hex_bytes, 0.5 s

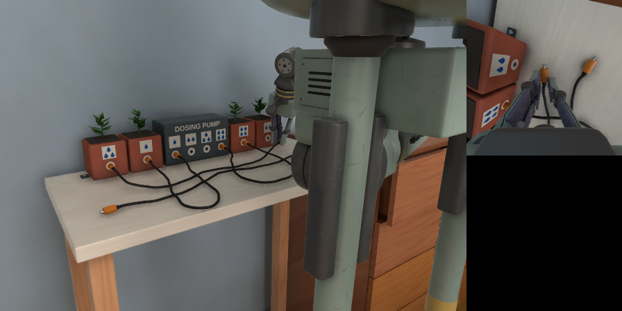R 141 268 1084, -6 94 34, 77 26 -59, 13. Base. Camera 315, 0 28 96, 100 1 0

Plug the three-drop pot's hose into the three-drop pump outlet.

59A8455A78608EB3A3FFF800800800
